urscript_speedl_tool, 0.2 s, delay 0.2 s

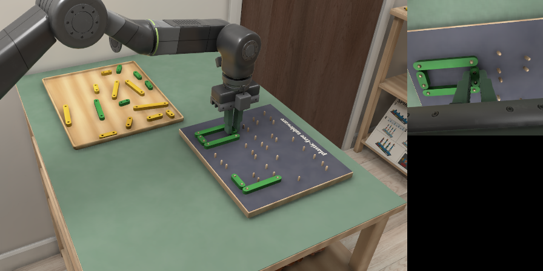R 94 615 880, 0 100 0, 88 0 47, 13. Base. Camera 654, 2 59 81, 100 -3 0

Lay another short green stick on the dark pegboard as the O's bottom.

speedl(in_tool([0.004, -0.001, -0.001, 0.00, 0.00, 0.00]), a=5)
rq_move(199)
set_base([0.000, 0.000, 0.00])
